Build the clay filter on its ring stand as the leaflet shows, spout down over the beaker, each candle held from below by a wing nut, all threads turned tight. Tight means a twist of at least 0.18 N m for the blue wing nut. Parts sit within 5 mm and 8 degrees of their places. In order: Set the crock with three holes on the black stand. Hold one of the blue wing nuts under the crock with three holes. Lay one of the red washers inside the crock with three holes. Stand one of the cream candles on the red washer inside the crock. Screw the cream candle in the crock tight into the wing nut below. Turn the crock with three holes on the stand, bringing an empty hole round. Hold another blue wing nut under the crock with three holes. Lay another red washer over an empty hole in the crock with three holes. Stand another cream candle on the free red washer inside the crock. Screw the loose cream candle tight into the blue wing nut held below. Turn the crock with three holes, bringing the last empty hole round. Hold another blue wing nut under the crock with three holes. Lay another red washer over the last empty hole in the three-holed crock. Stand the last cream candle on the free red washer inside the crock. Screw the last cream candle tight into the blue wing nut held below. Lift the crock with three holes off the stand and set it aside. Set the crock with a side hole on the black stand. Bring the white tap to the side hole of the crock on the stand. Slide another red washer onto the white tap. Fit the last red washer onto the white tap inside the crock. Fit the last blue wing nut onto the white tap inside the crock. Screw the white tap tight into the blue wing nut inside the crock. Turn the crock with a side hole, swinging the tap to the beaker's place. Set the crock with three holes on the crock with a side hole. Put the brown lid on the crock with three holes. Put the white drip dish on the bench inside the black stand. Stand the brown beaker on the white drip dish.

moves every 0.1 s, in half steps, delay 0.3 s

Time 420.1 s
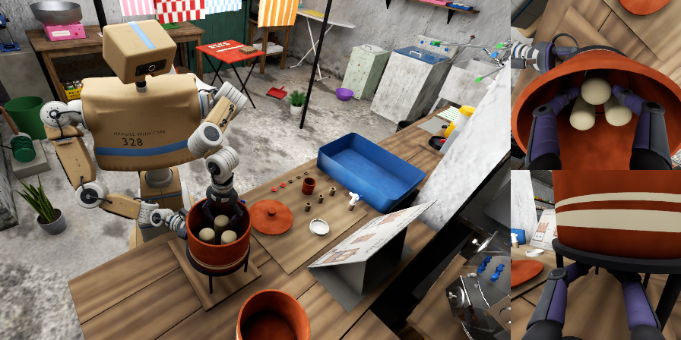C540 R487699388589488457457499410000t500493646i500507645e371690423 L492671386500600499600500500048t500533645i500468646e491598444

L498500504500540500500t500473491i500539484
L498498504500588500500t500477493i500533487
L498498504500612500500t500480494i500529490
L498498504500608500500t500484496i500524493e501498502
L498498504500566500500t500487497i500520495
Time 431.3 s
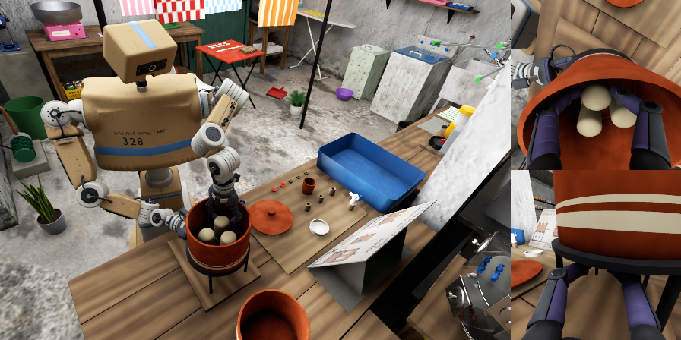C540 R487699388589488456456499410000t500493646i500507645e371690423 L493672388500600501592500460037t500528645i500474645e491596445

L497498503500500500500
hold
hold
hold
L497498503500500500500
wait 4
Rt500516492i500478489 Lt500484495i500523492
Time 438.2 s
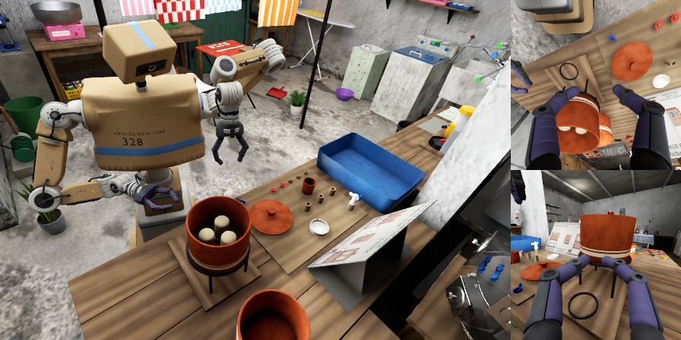C540 R447678407590488457457499410018t500483646i500517647e334692418 L494650437504599488595500532051t500535646i500467647e521578491

B499506519
B499511537
B498514549
B498515550
B498513541
B499508524
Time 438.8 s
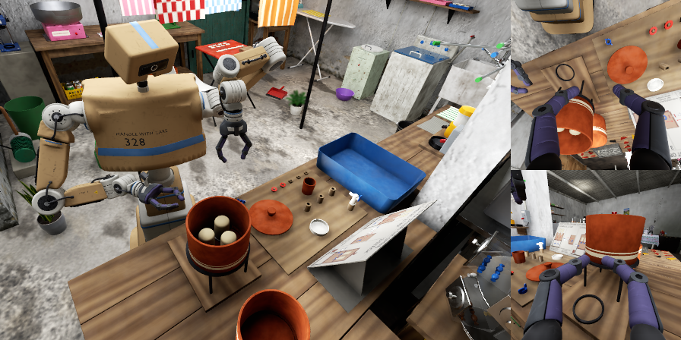C540 R458678413593488466465499406018t500483646i500517647e345692413 L502650446506599489591499540051t500535646i500467647e524578504

B502505515
B506507524
B510512539
B512516549
B512517551
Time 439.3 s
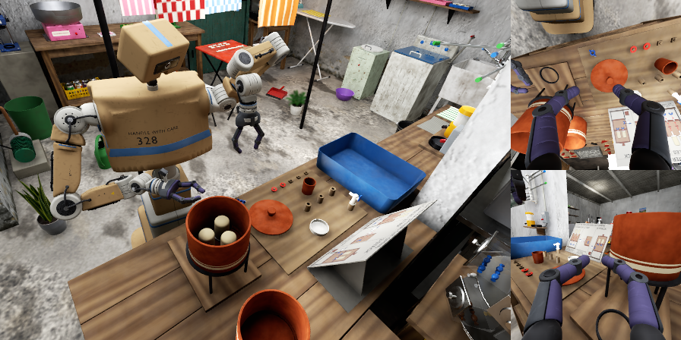C540 R469678419596488475474499403018t500483646i500517647e358692408 L510650457507599489587499549051t500535646i500467647e527578517

B510514541
B506508523
hold
hold
hold
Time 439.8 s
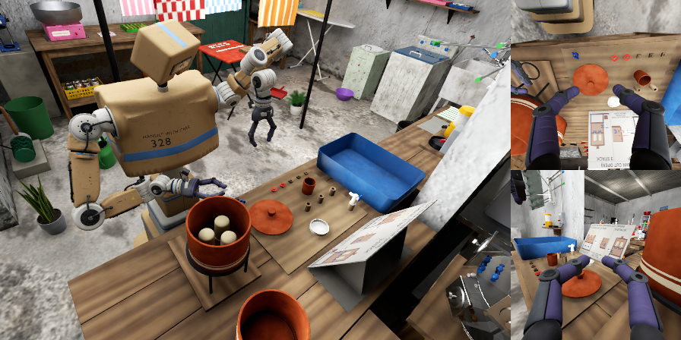C540 R491678428599488490490499401018t500483646i500517647e380692400 L525650472508599490578500562051t500535646i500467647e531578533

hold
R479496501480492497500t500498500i500502500
R457492499457484492500t500494500i500506500
R450484493435478486500i500506500
R457476488420472480500
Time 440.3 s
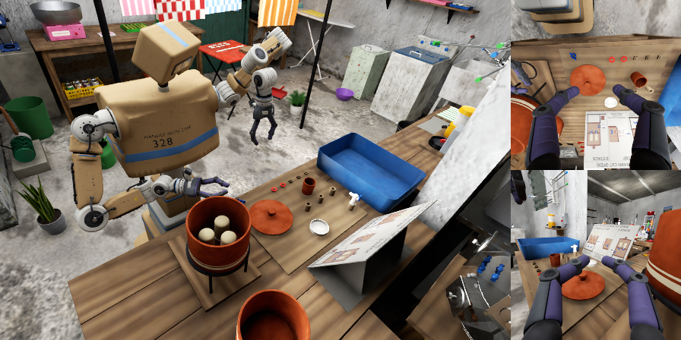C540 R490678428599487491491498400018t500482646i500517647e378691398 L524650472508599490578500562051t500535646i500467647e531578533

R466474489414470480500e465408428
R470474488411470479500e474402435
R472472487413470477500
R474470486411470477500
R477470485411470477500
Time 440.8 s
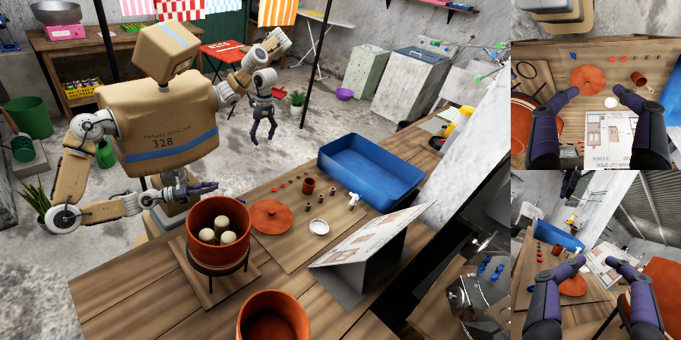C540 R480673427595479524506438422029t500477646i500523647e367672381 L524650472508599490578500562051t500535646i500467647e531578533

R479468482410468476500
R483470476411468477500e504404475
R487470475413468477500e509402479
R488470474413468479500e520400486
R492470473411466479500e525402493
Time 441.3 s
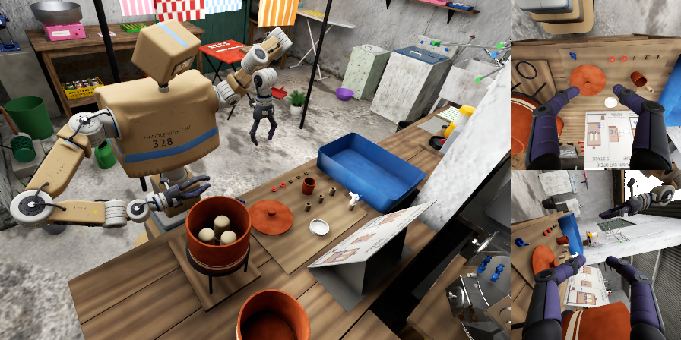C540 R473666423579498562498400499030t500477646i500523647e363648373 L524650472508599490578499562051t500535646i500467647e531578533

R495470470412466481500e530398500
R495470470413464483500
R497472469412464486500
R502472470411464490500
R503472469411464495500
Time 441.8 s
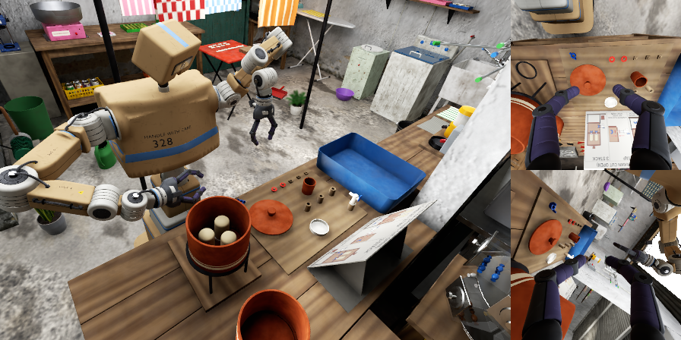C540 R470661415562538569470430565030t500477646i500523647e368622372 L524650472508599491578499562051t500535646i500467647e531578533

R505472466410464499500
R504472464410464503500e557378575
R504472460409464508500e562380592
R505472456410470516500
R507472449411474520500
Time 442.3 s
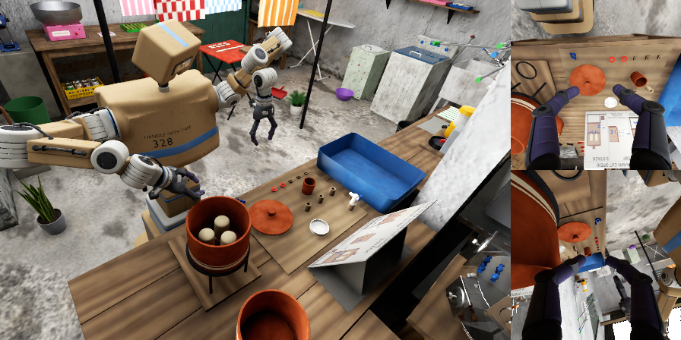C540 R471655405546580539442493581030t500477646i500523647e380593383 L524650472508599491578499562051t500535646i500467647e531578533

R505484451423480522500e573448588
R506500457443488519500e566480557
R501506474468496512500e543496529
hold
hold
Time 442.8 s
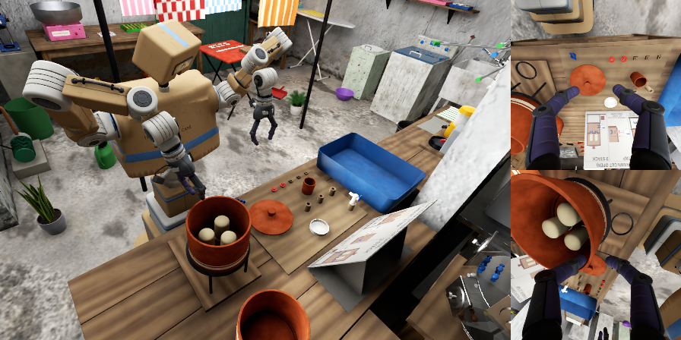C540 R472651393530595490425530559030t500477646i500523647e395575405 L524650472508599490578500562051t500535646i500467647e531578533

R496498501498500501500
hold
hold
R498498501
hold
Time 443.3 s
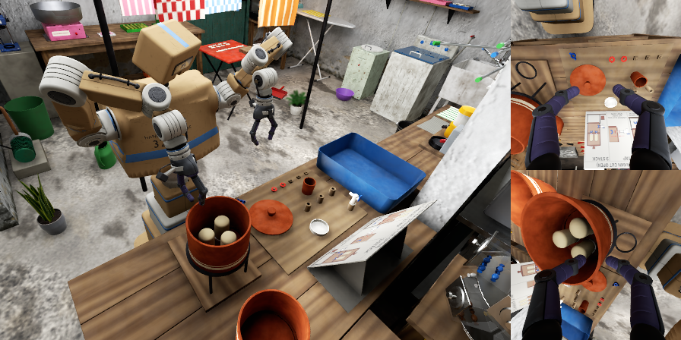C540 R472652390526595481423532556030t500477646i500523647e398575407 L524650472508599490578500562051t500535646i500467647e531578533

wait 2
R496524501
R496552501
R496568501501498497500
R498568501
R496564501
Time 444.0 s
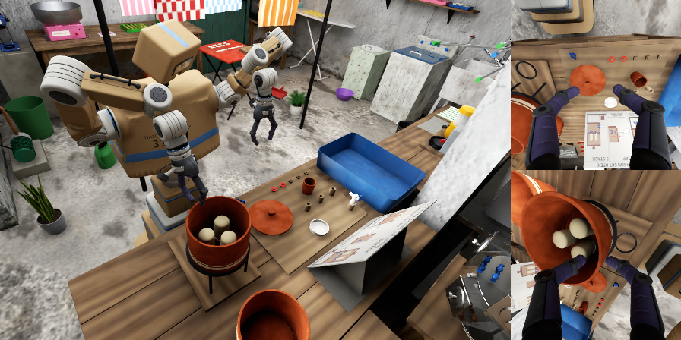C540 R472656390526595481423532556030t500477646i500523647e399577405 L524650472508599490578500562051t500535646i500467647e531578533

R496556501
R497534503
hold
hold
Rt500505500i500495500
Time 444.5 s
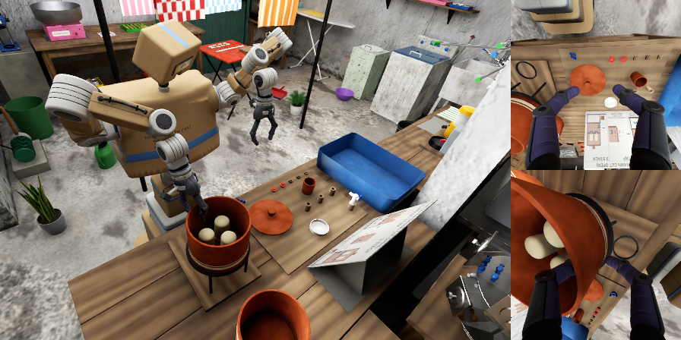C540 R472673390527595481423533555030t500477646i500523647e402583399 L524650472508599490578500562051t500535646i500467647e531578533

hold
R497498499t500505500i500495500
Rt500505500i500494500
Rt500505500i500494500
Rt500505500i500494500
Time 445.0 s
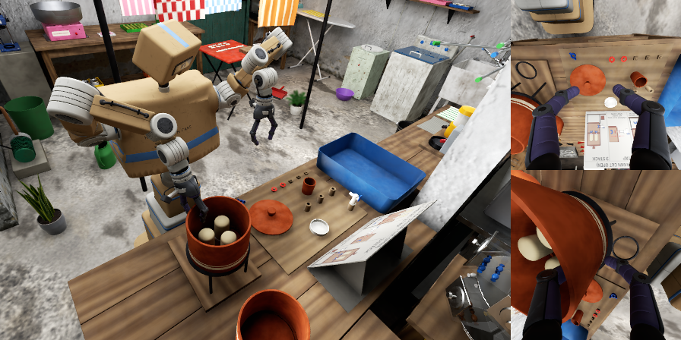C540 R472673390527594481423533555022t500481646i500519647e402583399 L524650472508599490578500562051t500535646i500467647e531578533

Rt500505500i500494500
Rt500505500i500494500
Rt500505500i500499499
Rt500505500i500500499
Rt500504498i500491496
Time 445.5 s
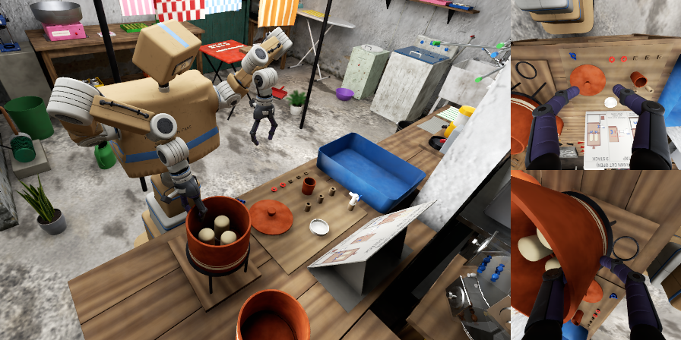C540 R472673390527594481423533555008t500488646i500512647e402583399 L524650472508599490578500562051t500535646i500467647e531578533

Rt500513493i500474488
Rt500522486i500461476
Rt500525484i500459473
Ri500461474
Rt500525484
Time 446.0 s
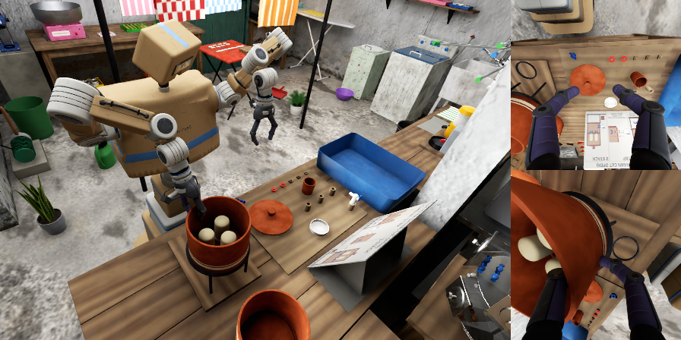C540 R472673390527595482423533555001t500492645i500509646e402583399 L524650472508599490578500562051t500535646i500467647e531578533

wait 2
R498496501491500488500
R496496501484500478500
R498496501481502473500e483492500
R500496500481502473500
R502494499478502470500
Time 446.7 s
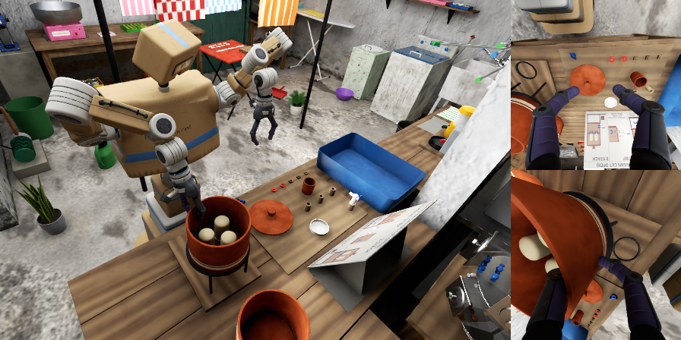C540 R472673390533592477425540553002t500492645i500510646e401583398 L524650472508599490578500562051t500535646i500467647e531578533

R501490497477500468500
R503484497481500471500t500523486i500456472
R503478497482502475500
R503468497t500521488i500453470
R503454497
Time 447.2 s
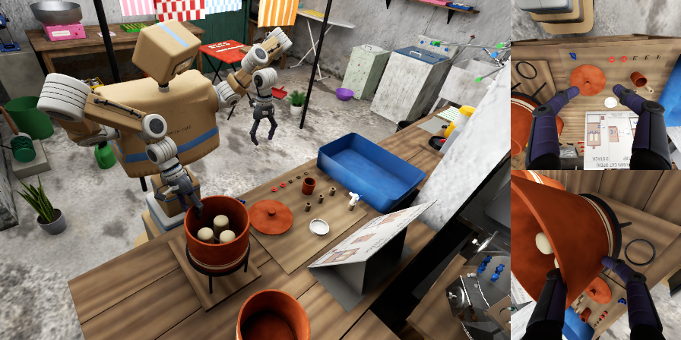C540 R472672390547582467433557547007t500494644i500517648e398581398 L524650472508599490578500562051t500535646i500467647e531578533

R500440500t500523485i500449467
R497432503
R495422504
R496434501
R498456501 L496498501
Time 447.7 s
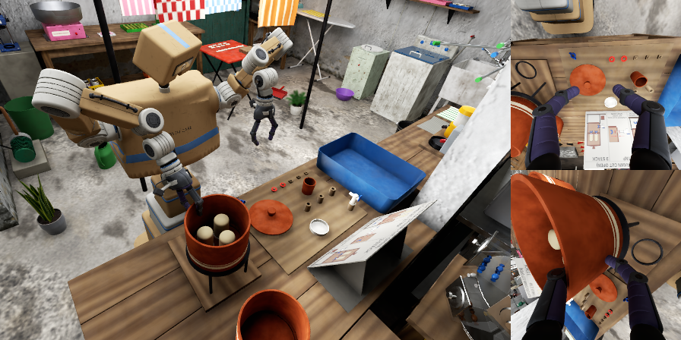C540 R473662390549580466435560547011t500494644i500522650e393578401 L524650472508599490578500562051t500535646i500467647e531578533

hold
hold
hold
hold
hold
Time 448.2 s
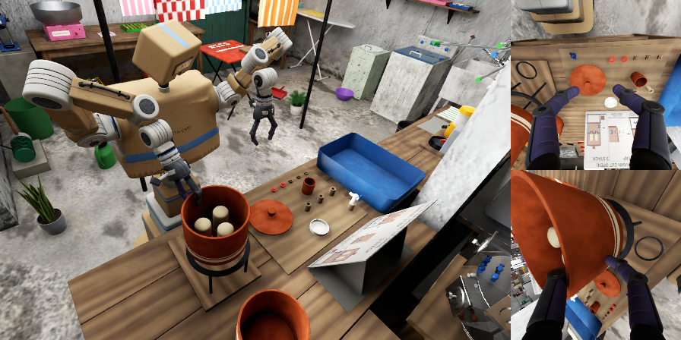C540 R472657389549580465435560547011t500494644i500522650e390576402 L524650472508599490578500562051t500535646i500467647e531578533

R487482477
R475480450490502489500
R466478430490504489500e454532451
R459478423e447538449
R458480422490506491500e447532460
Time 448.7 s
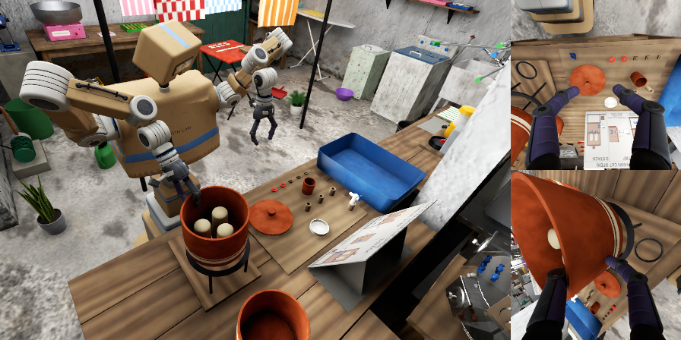C540 R470656384549580465435560547011t500494644i500522650e387577399 L524650472508599490578500562051t500535646i500467647e531578533

R460480421490506489500
R462480426490504489500
R464482426490504489500
R465492428490504491500e458546467
R464502426490506491500e460560459
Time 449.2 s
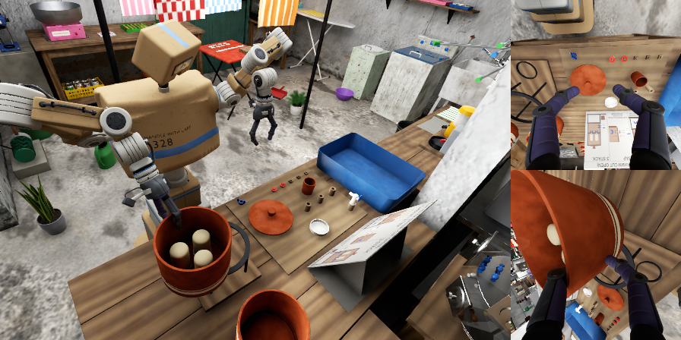C540 R460655363548579463438561549011t500494644i500522650e374585389 L524650471508599490578500562051t500535646i500467647e531578533

R463512428488506491500e462554467
R466516430488504490500e466546476
R470522436488504490500e468552476
R469530439488504490500e469558475
R470534441488504492500e473550480
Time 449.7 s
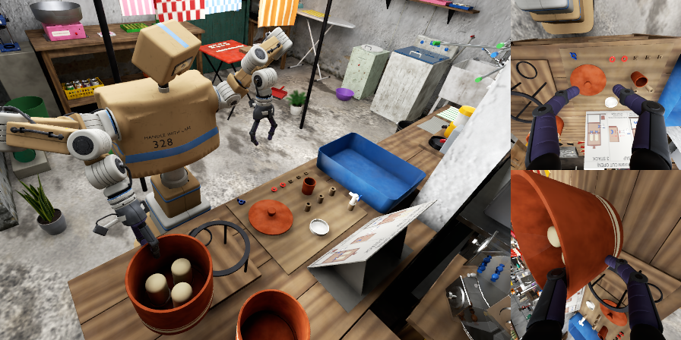C540 R451660343546580460439561552011t500494644i500522650e366596381 L524650471508599491578499562051t500535646i500467647e531578533

R472534440488504492500e474552482
R472532442490504489500
R473532444490504489500
R475532443
R478534446488502490500
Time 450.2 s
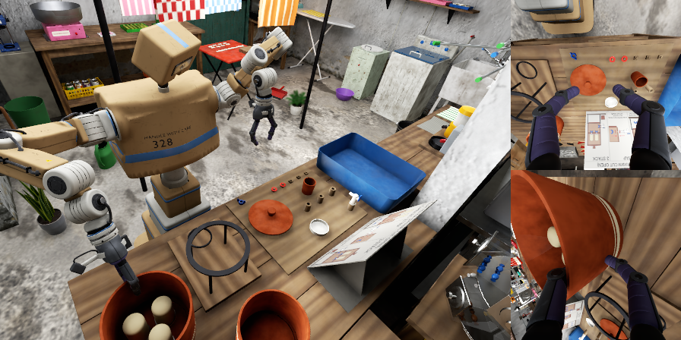C540 R443673325544580458442561554011t500494644i500522650e362609376 L524650471508599491578499562051t500535646i500467647e531578533

R484530461488502490500
R490524474
R498518490488500492500e489538493
R505510502e489538493
R507498506e486526497
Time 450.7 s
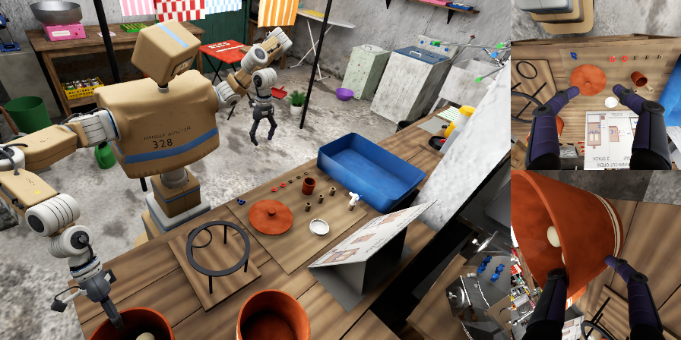C540 R436687312542579456443561556011t500494644i500522650e362617374 L524650471508599491578499562051t500535646i500467647e531578533

R505486507e487514499
R504480505e487506500
R502482506484500487500e489506498
R502484506484500487500e487506499
Re491510499
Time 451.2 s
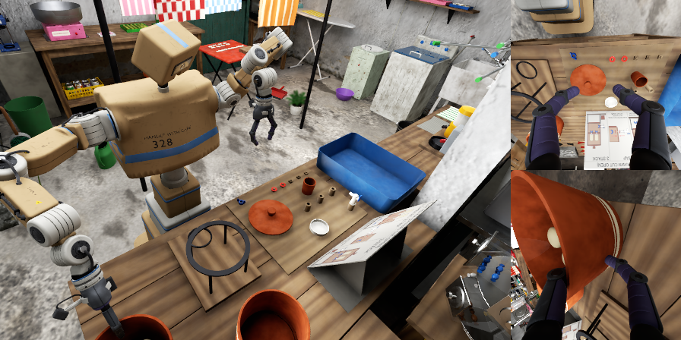C540 R436690311542579456443561555011t500494644i500521650e362621373 L524650471508599491578499562051t500535646i500467647e531578534

R500482504485498488500
hold
hold
R501484504488500490500
hold
